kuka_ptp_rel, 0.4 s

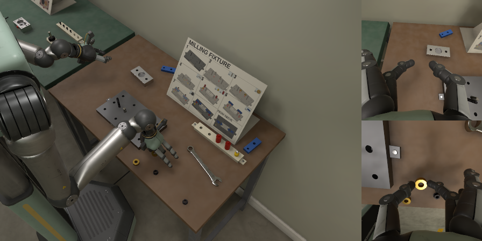R joints -9 8 -14 114 23 -99 58, 412 -211 43, 8 -1 -100, 41 -91 4, 24, tips 0 -23 145, 23 89 139, 0 18 147, -23 89 139. L joints -15 51 -40 136 51 -60 111, 450 288 174, 76 14 -64, 18 -98 -1, 30, tips 0 25 145, 23 -100 131, 0 -23 147, -23 -100 131. Torso joints 935. Base. Camera 138 -819 1158, 33 49 -81, 83 -55 0

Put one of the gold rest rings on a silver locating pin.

R: PTP_REL {A1 5.30, A2 -2.37, A3 -5.29, A4 -1.08, A5 -1.95, A6 4.81, A7 -0.20}
R: GRIP(8.6)
R: SET_thumb({thumb_x 0.0, thumb_y -1.1, thumb_z 0.0})
R: SET_index({index_x 0.0, index_y 1.0, index_z -1.1})
R: SET_ring({ring_x 0.0, ring_y 1.0, ring_z -1.1})
L: PTP_REL {A1 0.14, A2 -0.08, A3 0.02, A4 -0.12, A5 -0.20, A6 -0.11, A7 0.12}
L: GRIP(30.3)
